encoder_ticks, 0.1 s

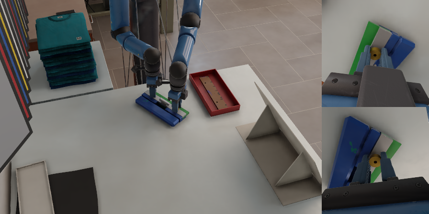R joints -1 -14 119 0 -105 -54, 348 -209 44, 0 0 -100, -82 57 0, 25. L joints -43 36 53 0 -89 74, 492 -164 43, 0 0 -100, 52 -85 0, 23. Torso joints 677. Camera 1445 -810 1186, -61 36 -70, 51 86 0
2035,1894,3399,2050,852,1431,25,1562,2458,2651,2048,1036,2891,23,677

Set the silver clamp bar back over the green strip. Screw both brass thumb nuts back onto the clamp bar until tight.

2034,1894,3398,2049,853,1719,14,1563,2458,2650,2048,1037,2600,14,677
